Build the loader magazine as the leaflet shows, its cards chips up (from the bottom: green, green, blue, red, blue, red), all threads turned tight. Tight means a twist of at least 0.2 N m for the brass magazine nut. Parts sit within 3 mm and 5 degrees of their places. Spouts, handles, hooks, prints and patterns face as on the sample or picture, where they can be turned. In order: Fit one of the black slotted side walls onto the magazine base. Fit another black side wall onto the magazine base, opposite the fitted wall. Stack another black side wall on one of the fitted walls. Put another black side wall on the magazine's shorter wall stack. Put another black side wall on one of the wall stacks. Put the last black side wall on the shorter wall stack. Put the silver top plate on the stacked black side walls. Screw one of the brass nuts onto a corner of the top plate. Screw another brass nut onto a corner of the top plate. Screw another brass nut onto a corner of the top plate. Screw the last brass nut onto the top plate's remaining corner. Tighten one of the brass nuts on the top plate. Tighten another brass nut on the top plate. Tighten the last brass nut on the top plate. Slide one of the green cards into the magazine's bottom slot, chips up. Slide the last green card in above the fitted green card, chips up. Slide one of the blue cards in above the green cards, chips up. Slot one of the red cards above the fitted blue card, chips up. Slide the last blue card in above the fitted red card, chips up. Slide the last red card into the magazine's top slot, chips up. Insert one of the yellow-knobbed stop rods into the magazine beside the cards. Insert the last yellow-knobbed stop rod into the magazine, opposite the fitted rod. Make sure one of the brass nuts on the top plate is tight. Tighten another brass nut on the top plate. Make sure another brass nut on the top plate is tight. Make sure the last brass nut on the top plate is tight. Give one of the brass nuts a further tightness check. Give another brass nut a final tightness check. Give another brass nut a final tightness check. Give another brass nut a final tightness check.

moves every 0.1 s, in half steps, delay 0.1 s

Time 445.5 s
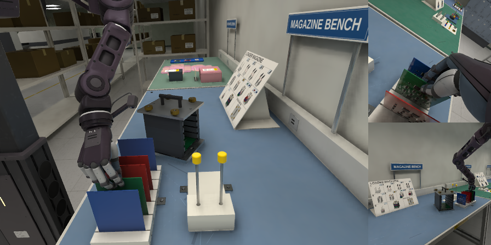C525 R462572335521598500500500400000t513533605i521544606m505545606r492534556l482533550e455489411

Rt504530484i496487493m499489492r500500497l500500498
Rt506539473i494482489m498484488
Rl501500498
R497488503t506537475i493481490m499484489r500500498l501501498
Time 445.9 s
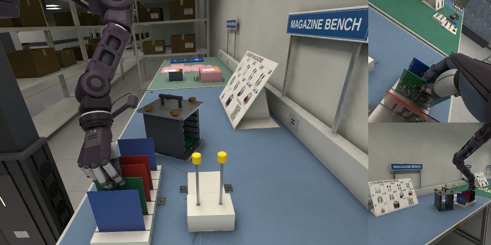C525 R462573335521598500500500400000t513536604i521544605m505544604r492534553l482533548e455489411

R497468503m498483489r500500498
R485448503i494480489r500500498l500500498
R459440502
R422450502r500500498l500500498
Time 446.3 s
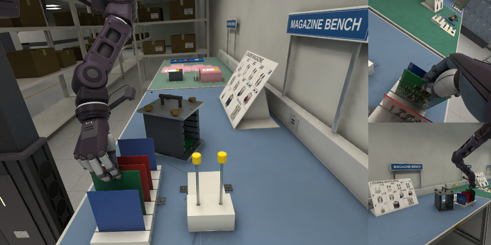C525 R459565335521598500500500400000t513536604i520544605m505544604r492534551l482533545e458485412

R390468504
R372486512501502498500
R371494529503504497500r500501498l500501499
R377494550505508494500
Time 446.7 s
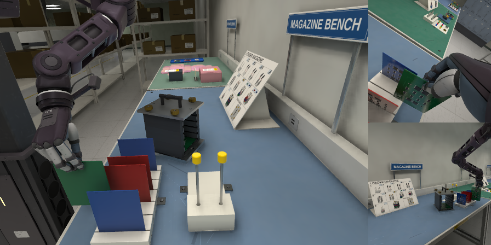C525 R438561337522598500499501400000t513536604i520544605m505544604r492534549l482534544e455489411

R384494569505510491500
R395496584507514488500
R404498595510518485500e479536519
R417504605515526476500r499501499l500501499
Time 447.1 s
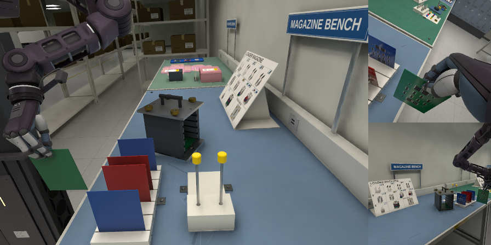C525 R418560352529596502490505401000t513536604i520544605m505544604r492535548l482534543e452495413

R435514615519536469500
R460522613522540464500
R486526601522540464500e491522542
R502530588522540464500e485532579
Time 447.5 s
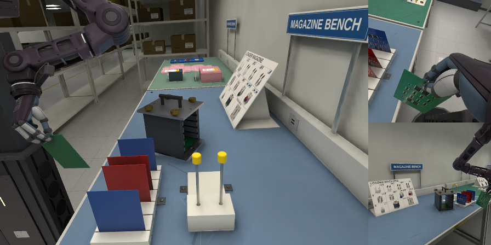C525 R410563372550587505470522407000t513536604i520544605m505544604r491535547l482535543e449500419

R515534591525544461500e483532604
R526542603529552454500e490516599
R534546615531558448500e497500578
R538550619534562445500e500492565
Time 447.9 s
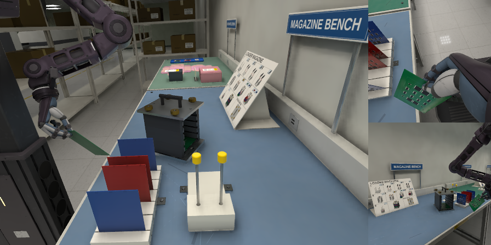C525 R415570390573568499453549427000t513536604i520544605m505544604r491535547l482535543e447504436

R540552620534562445500e498492558
R540552620535562443500e495494556
R539550622534562445500e486496566
R542550624535564443500e476496582
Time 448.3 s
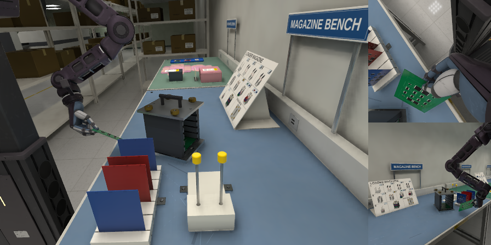C525 R423579412588541477453579461000t513536604i520544605m505544604r491535547l482535543e445503448

R543552625535564443500e467494592
R545552627536562444500e461498580
R548548617534560447500e462500567
R554542598530554452500e471504541
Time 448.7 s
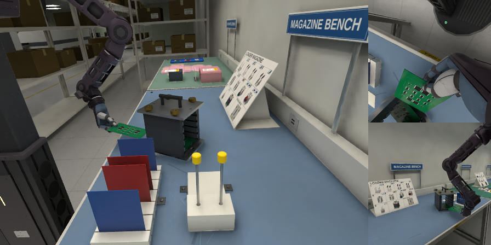C525 R432588434583517447477597496000t513536604i520544605m505544604r491535547l482535543e439502463

R555532565522540464500e483506517
R549518526514522480500e500502497
R537506497
R519500490
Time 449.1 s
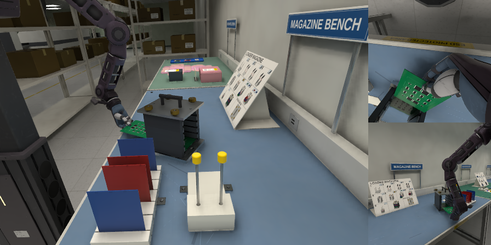C525 R441592442574511434494599509000t513536604i520544605m505544604r491535547l482535543e437503465

hold
Rt506535476r500501500
hold
hold
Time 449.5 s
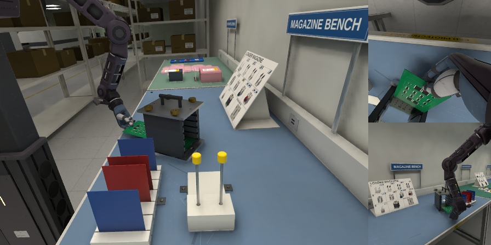C525 R442592441574511434494599510000t513536604i520544605m505544604r491536547l482535543e438503464

R498500499
R500500497496500499500
R500500497490502497500
R498500496487502497500
R497500497491502498500
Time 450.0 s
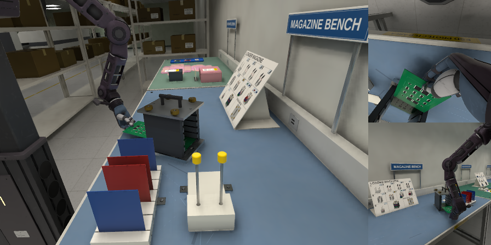C525 R442592441574508433495600506000t513536604i520544605m505544604r491536547l482535543e436504464

hold
hold
R500498500
hold
R504498498
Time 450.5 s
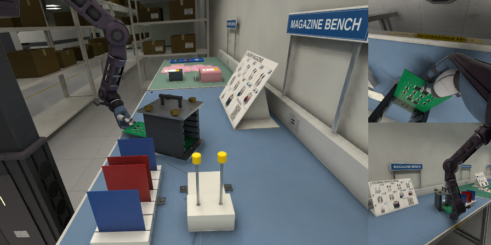C525 R442592440574506433495600503000t513536604i520544605m505544604r491536547l482535543e436504464

R505498497
R510498495
R510498495499500502500
R511498493
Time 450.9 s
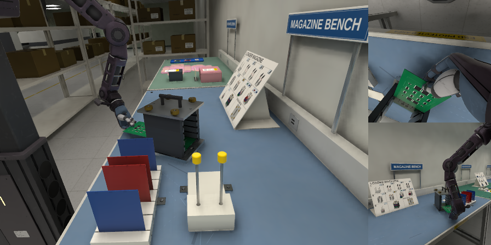C525 R444592440574506433495600503000t513536604i520544605m505544604r491536547l482535543e437504464

R509498492
R509498492
R508500494
R505500497
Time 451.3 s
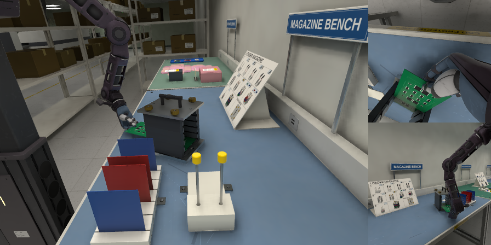C525 R446592439574506433494600503000t513536604i520544605m505544604r491536547l482535543e438503463

hold
Rt506535477i494479488
hold
hold
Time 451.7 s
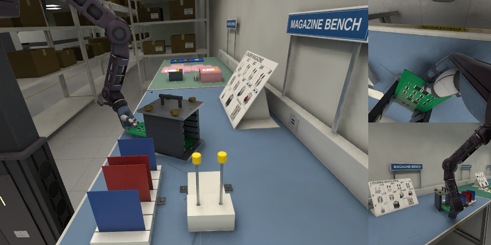C525 R447592438574506433494600503000t513536604i520544605m505544604r491536547l482535543e438503463

hold
hold
R497500497
hold
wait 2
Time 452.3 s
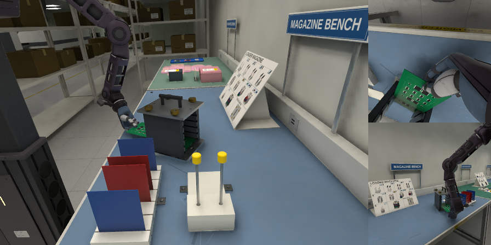C525 R447592438574506433494600503000t513536604i520544605m505544604r491536547l482535543e438503463

R519498490505500507500t505533480i495481490m498485491
R539496478510500513500t504527485i495484491m499488493
R560494467513502522500t503523489i496486493m499490495
R566496462515500523500t503520491i497487494m499491495
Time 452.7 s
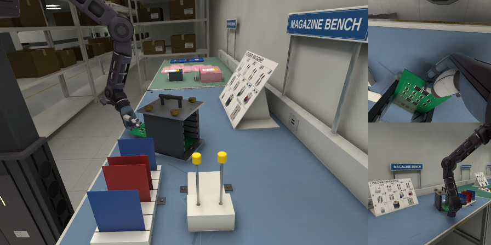C525 R453592435573515433487599507000t513536604i522544605m505544605r491536547l482535543e445499459

R569496461515500523500t502518492i496489495m500492496
R566496462513500519500t501518493i494491496m499493497
R557498467508500512500t501517493m500494497
R546500473503500505500t501515494
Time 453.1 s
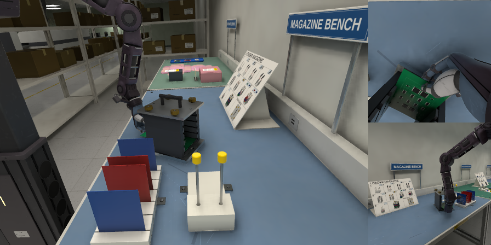C525 R465592428570529435475596515000t513535604i521545605m506544605r491536547l482535543e453491451

R526500485
Rt501514494
Rt501513495m499494497
hold
